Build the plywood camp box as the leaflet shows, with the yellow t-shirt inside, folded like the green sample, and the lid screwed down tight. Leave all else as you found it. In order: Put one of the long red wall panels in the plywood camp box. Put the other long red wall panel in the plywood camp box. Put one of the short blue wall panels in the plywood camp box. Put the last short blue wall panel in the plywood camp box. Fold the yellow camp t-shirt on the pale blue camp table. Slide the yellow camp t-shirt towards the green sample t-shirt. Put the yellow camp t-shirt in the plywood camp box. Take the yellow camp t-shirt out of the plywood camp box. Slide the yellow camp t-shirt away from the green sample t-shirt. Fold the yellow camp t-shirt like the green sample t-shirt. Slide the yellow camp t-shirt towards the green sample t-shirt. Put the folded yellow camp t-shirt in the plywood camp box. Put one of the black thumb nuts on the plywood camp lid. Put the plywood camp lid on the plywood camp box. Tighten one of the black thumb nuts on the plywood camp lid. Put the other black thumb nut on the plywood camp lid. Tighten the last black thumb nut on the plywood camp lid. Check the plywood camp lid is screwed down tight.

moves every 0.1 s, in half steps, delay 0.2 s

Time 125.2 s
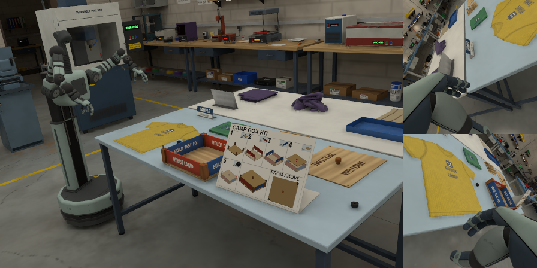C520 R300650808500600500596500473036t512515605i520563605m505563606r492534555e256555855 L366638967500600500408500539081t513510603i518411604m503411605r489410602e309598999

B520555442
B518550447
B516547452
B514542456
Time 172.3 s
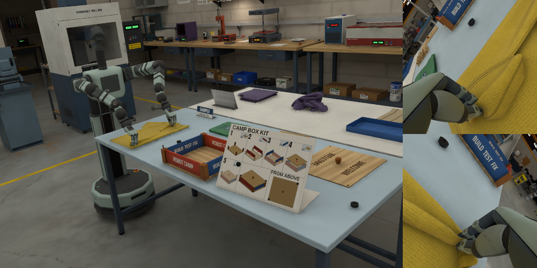C520 R376697776500600500565500424000t512531606i519542605m502542606r489538602e308618833 L427697851500600500435500576000t512468606i517457606m504457606r490462603e409605926

L498504502
hold
hold
hold
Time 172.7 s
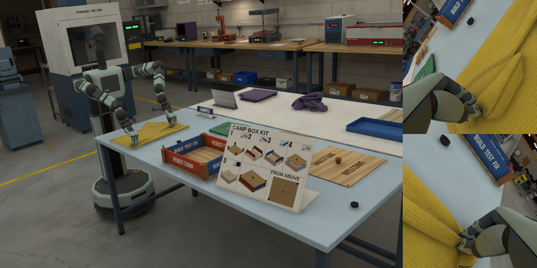C520 R376698776500600500565500424000t512531606i519542605m503541606r489538602e308619833 L427698851500600500435500576000t512468606i517457606m504457606r490462603e408606925

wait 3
L500500502
hold
hold
L498500502
Rt503527489 Lt503474489
R495500505t502515494i498497498m501502499r499508502 L496500502t502486494i500505498m499498499r499492501
Rt501493499i500517502m500514500r498523503 L495500505t501508499i501482502m499486500r498481502
R493498507t500476499i500530501m500530501r500534501 L495500507t501525499i500472500m500471500r499469500
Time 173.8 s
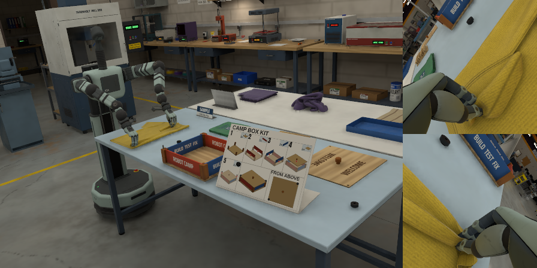C520 R376698776500600500565500424000t512531606i519542605m503542606r489538602e308619833 L427698851500600500435500576000t512468606i517457606m504457606r489461603e409606925

R493498509t501473499i499528500m501527500r500523499 L495498507t500529499i499476499r501473499
R495498507i499524495r502510498 L495498507t500522499i499478496r502484498
R495500507t500491500i499516494m501508499r501506498 L495498505t500509499i499485496m500492499r501493499
R493498507t500498500i499511495m500503500 L495498505t500502500i500495499m500497499
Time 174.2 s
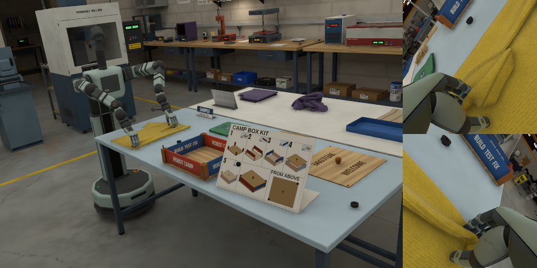C520 R375698777500600500565500424045t513510605i518568607m503569606r489569603e307618832 L426698852500600500435500576045t513490605i517432606m504431606r489431603e409605926

R493498507i500500501 L495498507i501502501
R493498507i501495503r500501500 L495498507i501505502
R495498507i501494503 L495498507
R495496507i500496501 L495498507m500501500
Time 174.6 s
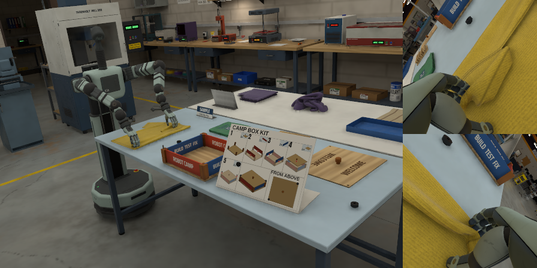C520 R374699778500600500565500424058t513506605i517578603m504574606r489573602e306616831 L425698853500600500435500576056t513494604i518425604m504426605r489427603e409605926

R493498507 L495500507
R493498507i500499500 L495500507
R493498507 L495498507
R495498507 L495498507
